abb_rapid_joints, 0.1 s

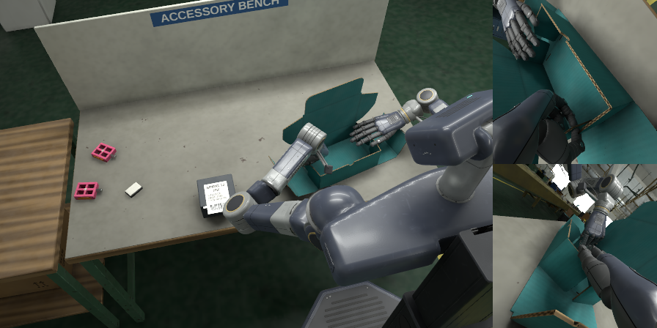R joints 39 54 -65 51 109 -86 -101, 524 -139 22, 3 42 -91, -17 90 41, 28, tips 47 105 75, 26 143 97, 4 153 102, -17 145 97, -40 123 85. L joints 40 57 -83 98 47 -76 -25, 495 118 38, 22 40 -89, -35 89 31, 0, tips 19 -37 106, 20 -52 105, 7 -45 63, -10 -43 56, -22 -41 51. Torso joints 544. Base. Camera -312 444 1172, 60 -8 -79, -22 -97 -6
T_ROB_R: MoveAbsJ [38.8,54.0,-64.9,51.2,109.1,-85.9,-101.0], vmax, fine, tool0;
T_ROB_R: g_MoveTo 27.9;
T_ROB_R: Set_thumb [47.1,105.1,75.3];
T_ROB_R: Set_index [26.3,142.9,97.2];
T_ROB_R: Set_middle [4.4,153.1,101.9];
T_ROB_R: Set_ring [-17.2,145.2,97.2];
T_ROB_R: Set_little [-40.2,122.9,84.9];
T_ROB_L: MoveAbsJ [39.7,57.3,-83.3,97.7,47.3,-75.7,-24.8], vmax, fine, tool0;
T_ROB_L: g_MoveTo 0.0;
T_ROB_L: Set_thumb [19.0,-36.7,106.4];
T_ROB_L: Set_index [19.7,-51.8,105.5];
T_ROB_L: Set_middle [6.6,-45.1,62.9];
T_ROB_L: Set_ring [-10.0,-43.1,56.2];
T_ROB_L: Set_little [-21.9,-41.3,50.7];
Set_torso [544.4];
Set_base [0.0,0.0,0.0];

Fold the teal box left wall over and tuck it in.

T_ROB_R: MoveAbsJ [40.3,52.5,-65.3,53.0,107.6,-84.0,-100.9], vmax, fine, tool0;
T_ROB_R: g_MoveTo 31.1;
T_ROB_R: Set_thumb [51.6,101.7,79.3];
T_ROB_R: Set_ring [-17.2,145.3,97.1];
T_ROB_R: Set_little [-40.3,122.8,85.0];
T_ROB_L: MoveAbsJ [38.7,58.0,-82.5,94.5,49.3,-73.9,-28.9], vmax, fine, tool0;
T_ROB_L: Set_thumb [19.5,-57.0,92.8];
T_ROB_L: Set_index [22.6,-34.7,94.9];
T_ROB_L: Set_middle [6.6,-45.2,63.0];
T_ROB_L: Set_ring [-10.2,-42.6,55.9];
T_ROB_L: Set_little [-21.5,-41.3,50.6];
Set_base [0.0,-0.1,0.0];
